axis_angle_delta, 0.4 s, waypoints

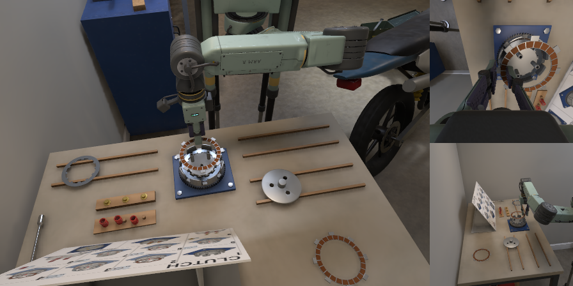R 580 -129 111, 0 0 -100, 98 22 0, 19. Base. Camera 1059 -29 661, -63 -7 -77, -7 100 -4

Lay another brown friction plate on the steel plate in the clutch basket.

position: 0.1 -0.1 -0.3; rotation: -0.72 -0.57 -0.39 0.3; gripper: 1.6
base: -0.1 0.0 0.0
